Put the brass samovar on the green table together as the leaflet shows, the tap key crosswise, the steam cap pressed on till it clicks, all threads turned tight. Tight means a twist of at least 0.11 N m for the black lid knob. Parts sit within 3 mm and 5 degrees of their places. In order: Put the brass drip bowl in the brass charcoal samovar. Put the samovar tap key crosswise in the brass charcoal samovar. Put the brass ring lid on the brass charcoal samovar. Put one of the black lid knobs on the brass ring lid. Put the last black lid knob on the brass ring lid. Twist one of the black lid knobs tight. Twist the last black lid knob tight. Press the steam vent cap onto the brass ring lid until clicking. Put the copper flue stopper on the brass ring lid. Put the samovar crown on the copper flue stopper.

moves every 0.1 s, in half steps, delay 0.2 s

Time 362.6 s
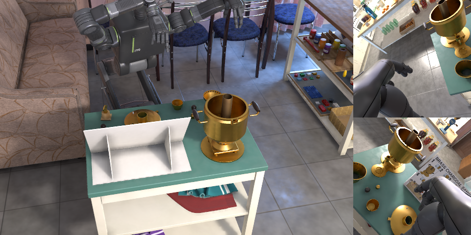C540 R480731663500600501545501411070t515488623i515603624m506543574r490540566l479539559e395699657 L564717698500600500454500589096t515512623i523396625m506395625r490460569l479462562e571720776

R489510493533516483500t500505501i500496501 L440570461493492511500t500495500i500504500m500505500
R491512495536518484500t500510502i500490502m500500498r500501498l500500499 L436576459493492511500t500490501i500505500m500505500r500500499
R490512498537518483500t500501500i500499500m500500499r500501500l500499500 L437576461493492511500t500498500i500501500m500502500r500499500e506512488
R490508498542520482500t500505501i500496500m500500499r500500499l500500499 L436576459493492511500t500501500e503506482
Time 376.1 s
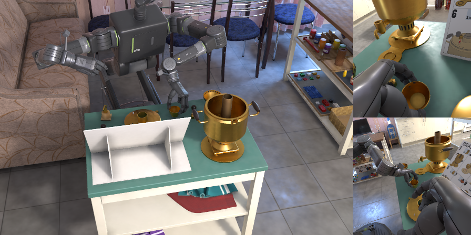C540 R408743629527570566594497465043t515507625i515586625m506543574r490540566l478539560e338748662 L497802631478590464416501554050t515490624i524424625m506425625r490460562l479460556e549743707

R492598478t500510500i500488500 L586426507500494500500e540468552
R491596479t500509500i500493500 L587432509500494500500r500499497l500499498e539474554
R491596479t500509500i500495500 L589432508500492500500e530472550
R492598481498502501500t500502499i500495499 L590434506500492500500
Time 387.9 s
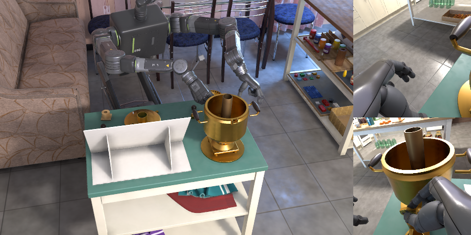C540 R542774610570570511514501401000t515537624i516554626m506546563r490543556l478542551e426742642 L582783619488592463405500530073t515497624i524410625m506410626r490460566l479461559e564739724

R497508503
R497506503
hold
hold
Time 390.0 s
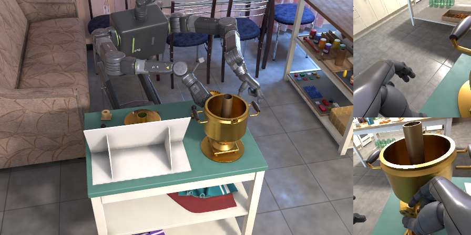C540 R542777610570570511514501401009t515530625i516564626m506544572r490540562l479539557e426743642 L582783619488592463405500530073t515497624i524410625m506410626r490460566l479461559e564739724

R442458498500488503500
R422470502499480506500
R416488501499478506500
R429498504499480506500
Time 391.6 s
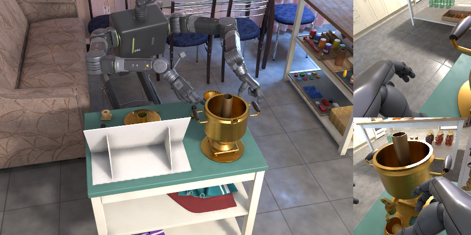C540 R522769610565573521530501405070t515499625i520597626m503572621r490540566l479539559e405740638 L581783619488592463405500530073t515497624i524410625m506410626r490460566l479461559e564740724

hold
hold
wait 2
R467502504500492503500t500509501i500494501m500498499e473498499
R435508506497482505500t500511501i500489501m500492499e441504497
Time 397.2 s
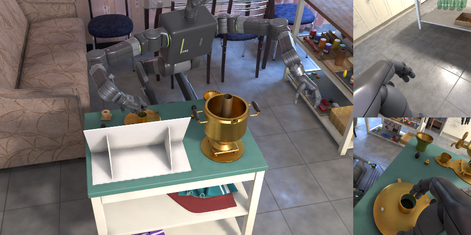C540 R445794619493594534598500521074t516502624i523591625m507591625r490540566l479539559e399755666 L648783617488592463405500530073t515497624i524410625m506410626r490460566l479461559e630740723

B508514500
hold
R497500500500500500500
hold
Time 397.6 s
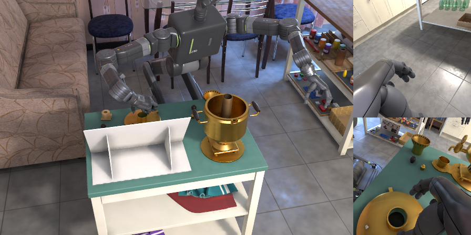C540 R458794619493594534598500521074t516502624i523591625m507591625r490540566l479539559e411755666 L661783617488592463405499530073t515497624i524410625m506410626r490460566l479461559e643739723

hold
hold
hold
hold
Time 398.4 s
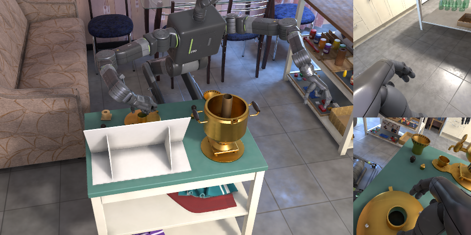C540 R457795618493594534598500521074t516502624i523591625m507591625r490540566l479539559e412755666 L660782617488592463405500530073t515497624i524410625m506410626r490460566l479461559e642740722

R495548519t499505500i500498500m500497500
R498538517t499507500i500495500m500495500
R499528514t500507500m500495500
R499514508t500506500i500495500m500495500
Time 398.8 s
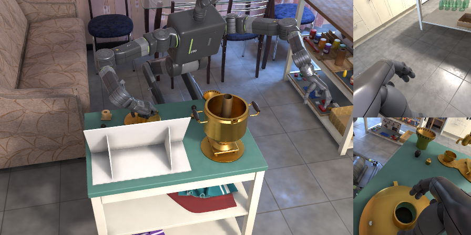C540 R456805622493594534598500521070t515505624i523590625m507590625r490540566l479539559e410756668 L660782617488592463405500530073t515497624i524410625m506410626r490460566l479461559e642740722

Rt500505500i500495500m500495500
Rt500504500i500495500m500495500
Rt500504500i500495500m500495500
Rt500504500i500495500m500495500
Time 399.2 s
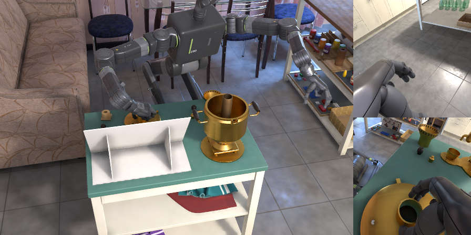C540 R456808623493594534598500521057t515512624i523584625m506584625r490540566l479539559e409756669 L660782617488592463405500530073t515497624i524410625m506410626r490460566l479461559e642740722

Rt500499500i500495500m500495500
Ri500495500m500495500
Ri500495500m500495500
Ri500495500m500501500
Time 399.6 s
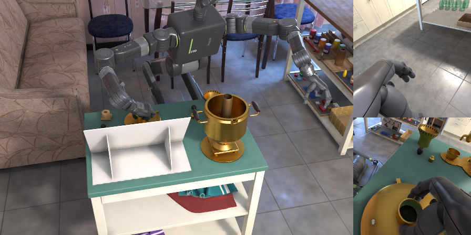C540 R456808623493594534598500521048t515513624i523577625m506577625r490540566l479539559e409756669 L660782617488592463405500530073t515497624i524410625m506410626r490460566l479461559e642740722

Rt501508500i500497499m500497499
Rt502523497i499491498m500491497r500501498l500501498
Rt503535491i498484496m499484495r500500497l501500497
R501492502t503537490i498482496m499483495r500500497l501500497
R506468501t503537489i498480495m499482494r500500497l501500497
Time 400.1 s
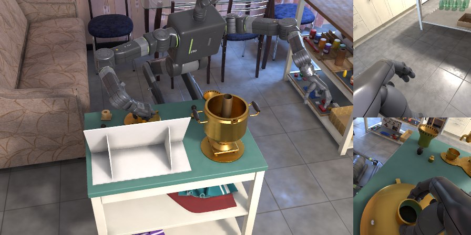C540 R456808623493594534598500521045t515515624i524574625m506575625r490540565l479539559e409756669 L660783617488592463405500530073t515497624i524410625m506410626r490460566l479461559e642740722

R510442500499502498500m500481494r500500497
R521424494499516498500m500482494r500500497l500500498
R530416489500530500500r500500497l500500498
R536418484500536500500
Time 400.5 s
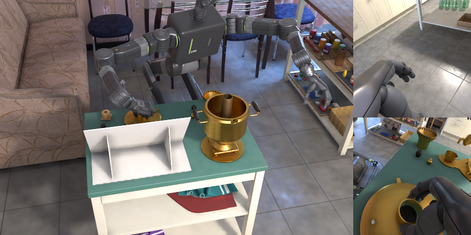C540 R456804623493594534598500521043t515516624i524574625m505574625r490540562l479539555e409756669 L660783617488592463405500530073t515497624i524410625m506410626r490460566l479461559e642740722

R540422483500538500500r500501498l500501498
R543424480500540500500
R546422481500540500500
R545424482500538500500r500501499l500501499
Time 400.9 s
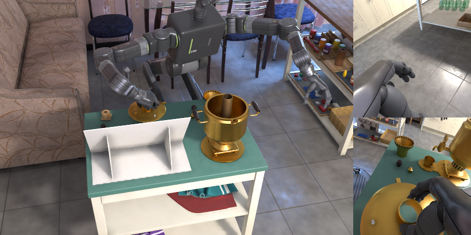C540 R464787619501594534600500497042t514516624i524574625m506574625r490540558l479540553e409754670 L660782617488592463405500530073t515497624i524410625m506410626r490460566l479461559e642740722

R545424482500538500500
R545424482500540500500
R545424482499540498500r499501499l500501499
R546424483499540498500e515486480
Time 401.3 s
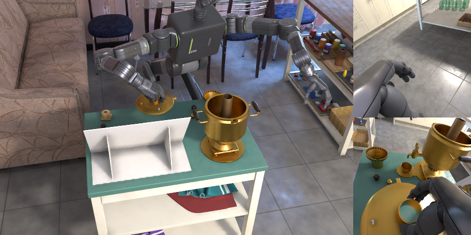C540 R473772615510594533595500469042t514516624i524574625m506574625r490541557l478541551e410753668 L660783617488592463405500530073t515497624i524410625m506410626r490460566l479461559e642740722

R546424483500538500500e521482475
R545424482500538500500
R545428482500538500500
R546426483500540500500
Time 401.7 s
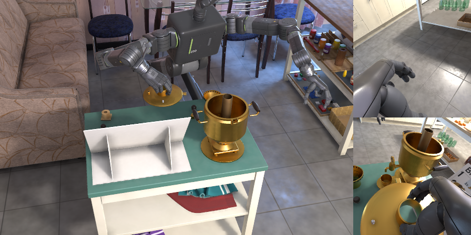C540 R483757610520594528582500443042t514516624i524574625m506574625r490542556l478542551e413750664 L660782617488592463405500530073t515497624i524410625m506410626r490460566l479461559e642740722

R547426485500540500500
R552428481499538498500
R555436479500538500500
R561444476498538501500
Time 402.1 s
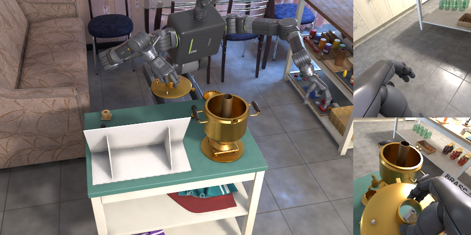C540 R493742605527594522563500423042t514516624i524574625m506574625r490542556l478542551e420746657 L660783617488592463405500530073t515497624i524410625m506410626r490460566l479461559e642740722

R565450475498540501500
R571458473500540500500e560460469
R574466471499538498500e567456474
R576476469499538498500
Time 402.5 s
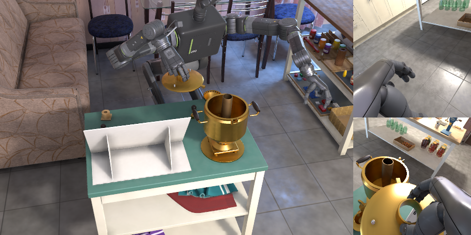C540 R503732600531594515543500410042t514516624i524574625m506574625r490542556l478542551e432738649 L660783617488592463405500530073t515497624i524410625m506410626r490460566l479461559e642740722

R577484468500540500500 L500500503
R577490468498540501500
R578492470498538501500
R577496471499538498500
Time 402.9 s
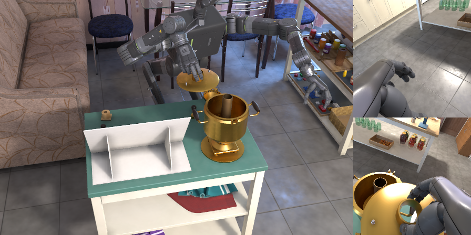C540 R521727592535594505512500401042t514516624i524574625m506574625r490542556l478542551e446730644 L660783617488592463405500530073t515497624i524410625m506410626r490460566l479461559e642740722

R578498470499540498500
R577502468498540501500
R574504471498536501500
R555516479499528498500e577488502
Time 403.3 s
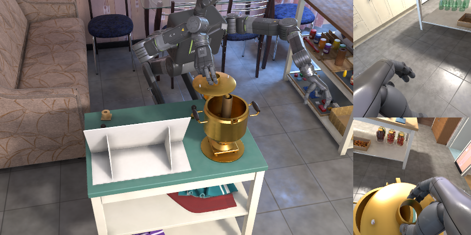C540 R535727585535594496488500401042t514516624i524574625m506574625r490542556l478542551e464725641 L660783617488592463405500530073t515497624i524410625m506410626r490460566l479461559e642740723

R534526488499520498500
R512518496
hold
hold
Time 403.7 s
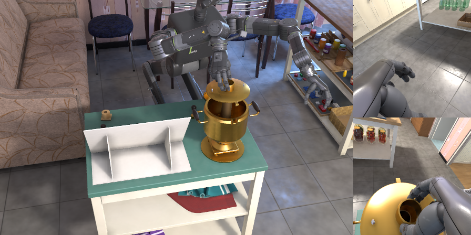C540 R549730579532594488465500406042t514516624i524574625m506574625r490542556l478542551e480722641 L660783617488592463405500530073t515497624i524410625m506410626r490460566l479461559e643740723

R497496503
hold
hold
R497496503
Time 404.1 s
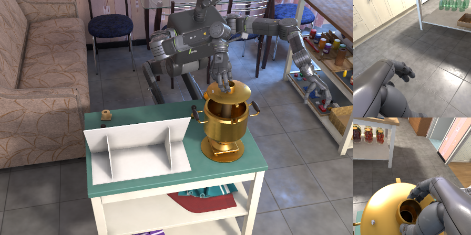C540 R550732579532594487463500407042t514516624i524574625m506574625r490542556l478542551e480723641 L660783617488592463405500530073t515497624i524410625m506410626r490460566l479461559e643740723

hold
hold
R497496503
hold
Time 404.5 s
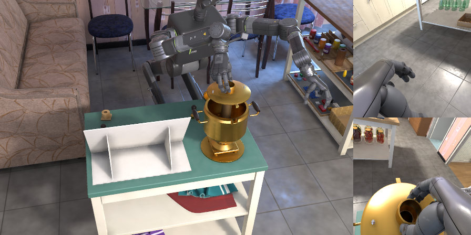C540 R550732578532594487463500407042t514516624i524574625m506574625r490542556l478542551e480723641 L660783617488592463405500530073t515497624i524410625m506410626r490460566l479461559e643740723

hold
R497498500503502503500
R496504498504502505500
R497514500
R498522501
R497528503
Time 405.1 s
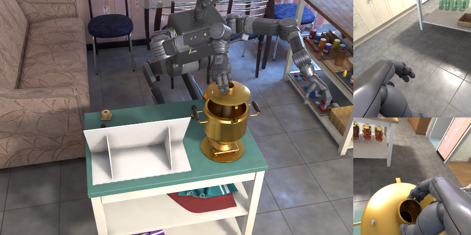C540 R550733578531594488462501408042t514516624i524574625m506574625r490542556l478542551e481723641 L660783617488592463405500530073t515497624i524410625m506410626r490460566l479461559e643740723

R497530503
R498532504
R500532503
R498532501
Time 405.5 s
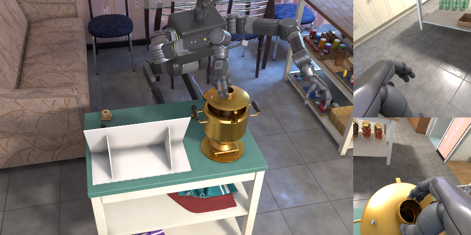C540 R549740578530595488462501408042t514516624i524574625m506574625r490542556l478542551e479726639 L660783617488592463405500530073t515497624i524410625m506410626r490460566l479461559e643740723

R497530503
R498522504502500499500
R498516504e499504498
hold
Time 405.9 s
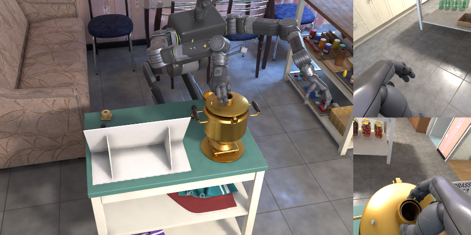C540 R550747578530595488462501408042t514516624i524573625m506574625r490542556l478542551e477731638 L660783617488592463405500530073t515497624i524410625m506410626r490460566l479461559e643740723

hold
hold
hold
R498498501t503529493i498485497m500487496r500501500
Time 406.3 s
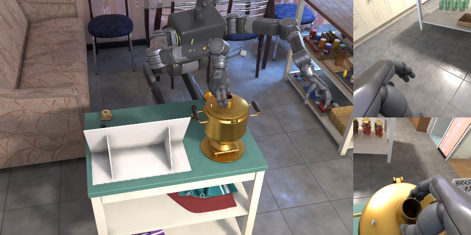C540 R550750578531594489462501408042t514516624i524573625m506574625r490542556l478542551e476731638 L660783617488592463405500530073t515497624i524410625m506410626r490460566l479461559e643739723

Rt501510499i499495499m500495499
Rt500499500i500501500m500501500r500499500
Rt500499500i500501500m500501500r500499500
Rt500499500i500502500m500502500
Rt500499500i500502500m500502500
Rt500495500i500506500m500506500r500500501l500499501
Rt501492499i500510500m500510500r500498503l501497503
Rt501493500i500509500m500509500r500499506l500499504
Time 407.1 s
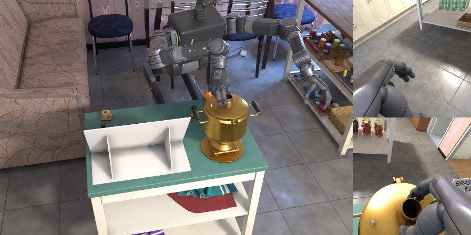C540 R550750578531595489462501408048t514513625i524576625m506576625r490542556l478542551e476731638 L660783617488592463405500530073t515497624i524410625m506410626r490460566l479461559e642740723

Rt500497500l500499503
Ri500502500r500500503l501499505
Rt500501500r500500502l501499504
R497494503r500500502l501500504
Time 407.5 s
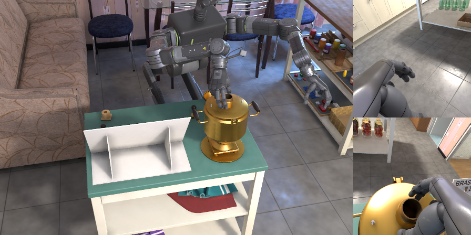C540 R550750578531595489462501408066t515505624i524586625m506587625r490540562l478540554e476731637 L660783617488592463405500530073t515497624i524410625m506410626r490460566l479461559e642740723

R487470506r500500502l500500502
R469450510t500503500i500497500m501497500r500500502
R437462518500498503500t500509500i500492500m501492500r500500502
R405492523502494506500t500502500i500499500m500499500
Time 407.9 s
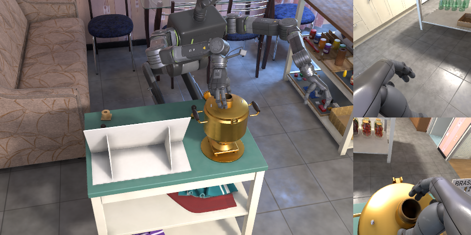C540 R549748578531595489462502408066t515506624i524587625m506587625r490540564l479539559e475731638 L660783617488592463405500530073t515497624i524410625m506410626r490460566l479461559e642740723

R391518524503492507500t501511500i500496500m500495500r500500499l500500499
R391532524503492507500t500501500m500498500r500500501l501500500e396528515
R394538525503492507500t500504500i500495500m500495500r500500501e401526521
R397536525503492507500t500503500i500495500m500495500r500500501
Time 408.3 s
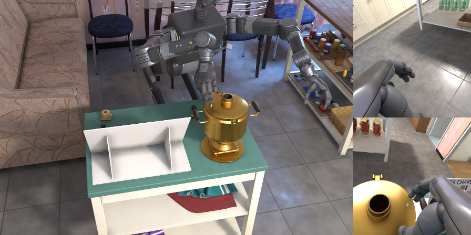C540 R532745582528596490465501406055t515512624i524583626m506583625r490540566l478539559e460732639 L660783617488592463405500530073t515497624i524410625m506410626r490460566l479461559e642740723

R395538526503492507500t500511499i499495500m500495499r500500499l500500499
R394540525502492509500t502525495i499488498m500489497r500500497l500500498
R395538523501492507500t500502500i500497500m500498500r500500499l500501500
R395538523502494506500t499491501i501503500m500502501r500500501l500500501
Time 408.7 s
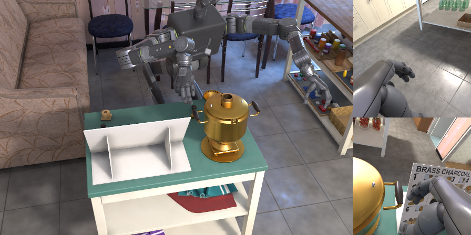C540 R510754587523597493470501405042t515519624i524576626m506576625r490540566l479539559e439738645 L660783617488592463405500530073t515497624i524410625m506410626r490460566l479461559e642739722

R397536525503494507500
R395538526503492507500
R398536526501492507500
R397538525501492507500
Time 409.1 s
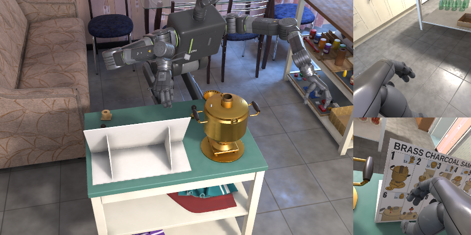C540 R487762592519598496475500403039t515520624i524575625m506574625r490540566l479539559e421745656 L660783617488592463405500530073t515497624i524410625m506410626r490460566l479461559e642739722

R397536525502492509500
R397538525502492509500
R397536525501492507500
R398538526501494507500e459524577
